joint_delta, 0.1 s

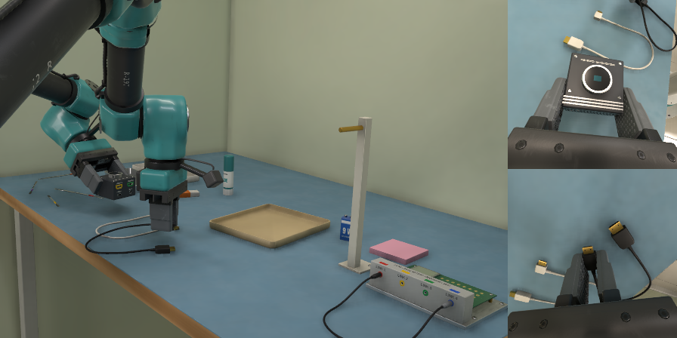R joints -22 57 89 -27 45 120, 674 -6 841, 0 0 -100, -97 -23 0, 14. L joints 8 69 39 33 87 68, 783 219 862, -14 -81 -57, -98 18 -1, 60. Camera -148 -612 1173, 87 45 -22, 47 -88 4

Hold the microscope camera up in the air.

R503491500503508407486 L490495504499506502490
